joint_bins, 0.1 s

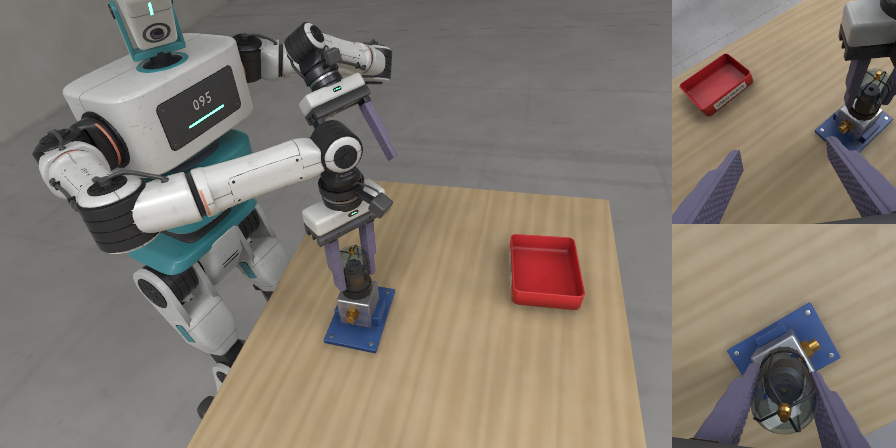R joints 98 21 -95 78 -82 90 -99, 528 -97 118, 0 0 -100, -42 -91 0, 52. L joints 75 36 -54 131 -121 101 59, 468 89 221, 60 -22 -77, -35 -94 0, 90. Torso joints 359. Base. Camera 875 -568 713, -48 61 -63, 84 53 -13

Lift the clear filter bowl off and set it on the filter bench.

127 128 131 128 126 130 82 79 128 128 128 128 128 128 128 179 128 128 128 128
